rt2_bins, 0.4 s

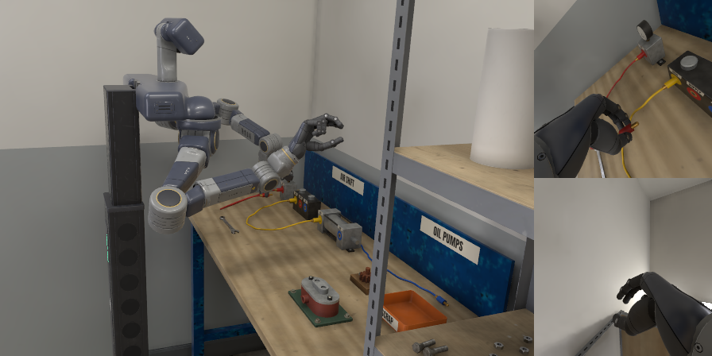R 422 -419 467, 79 -59 19, 17 50 85, 26, tips 15 27 124, 24 68 125, 7 68 125, -10 40 66, -21 39 60. L 444 179 104, 0 -14 -99, -3 -99 14, 9, tips 15 -33 124, 24 -57 125, 6 -57 125, -10 -42 56, -22 -41 51. Base. Camera -275 -1685 745, 35 90 -28, 94 -35 3

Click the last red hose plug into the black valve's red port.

0 128 128 128 128 128 128 187 128 128 128 128 128 128 128 128 128 128 128 128 128 128 128 138 128 122 128 128 128 255 128 128 128 128 129 127 128 128 128 128 127 128 128 128 128 128 128 128
